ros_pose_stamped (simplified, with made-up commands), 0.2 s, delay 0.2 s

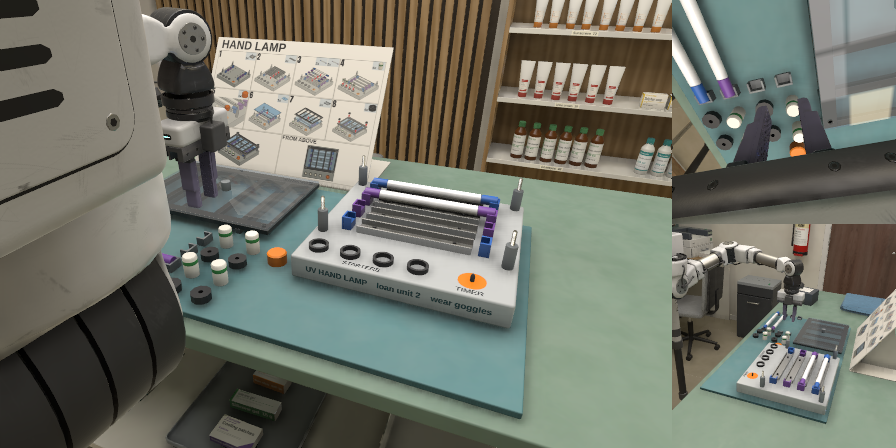R 660 233 100, 0 0 -100, 100 -1 0, 30. Base. Camera 145 -184 394, 82 32 -48, 36 -93 1
pose: {position: {x: 0.6601, y: 0.2329, z: 0.1000}, orientation: {x: 0.710, y: 0.704, z: 0.000, w: 0.001}}
gripper: {position: 0.0296}
base: {forward: 0.0000, left: 0.0000, turn_left: 0.000}

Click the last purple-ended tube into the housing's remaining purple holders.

pose: {position: {x: 0.6048, y: 0.3145, z: 0.0922}, orientation: {x: 0.710, y: 0.704, z: 0.000, w: -0.001}}
base: {forward: 0.0000, left: 0.0001, turn_left: 0.000}
